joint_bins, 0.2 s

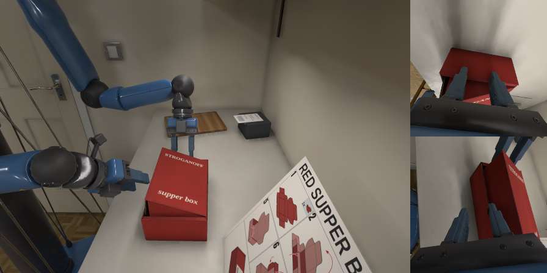R joints -5 -16 116 37 -70 77, 425 -61 95, 42 60 -68, 83 5 55, 40. L joints -4 14 91 26 -99 -76, 525 84 87, 4 -43 -90, 100 7 1, 43. Torso joints 803. Base. Camera 657 -509 518, -9 86 -51, 100 10 -1

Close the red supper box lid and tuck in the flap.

128 130 145 125 112 139 108 128 128 128 128 128 128 118 128 128 128 128
